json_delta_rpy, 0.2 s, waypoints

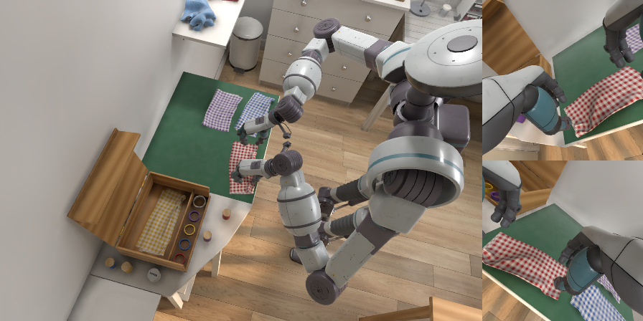R 520 -49 106, 2 1 -100, 98 22 2, 34, tips 21 31 153, 30 85 155, 6 85 155. L 488 128 106, 3 0 -100, -99 -15 -3, 34, tips 21 -31 153, 30 -85 155, 6 -85 154. Base. Camera 440 741 1328, 7 -49 -87, -95 -29 9

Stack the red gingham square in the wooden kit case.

{"right": {"position": {"x": -10.1, "y": -12.5, "z": -15.8}, "rotation": {"roll": 0.4, "pitch": -0.2, "yaw": 0.5}, "thumb": {"thumb_x": 0.1, "thumb_y": -0.3, "thumb_z": 0.0}, "index": {"index_x": 0.0, "index_y": 0.1, "index_z": 0.0}, "middle": {"middle_x": 0.0, "middle_y": -0.4, "middle_z": 0.0}}, "left": {"position": {"x": -12.2, "y": -12.6, "z": -15.1}, "rotation": {"roll": -0.1, "pitch": -0.2, "yaw": 0.4}, "thumb": {"thumb_x": 0.1, "thumb_y": 0.3, "thumb_z": 0.0}, "index": {"index_x": 0.0, "index_y": -0.1, "index_z": 0.0}, "middle": {"middle_x": 0.0, "middle_y": -0.1, "middle_z": 0.0}}}
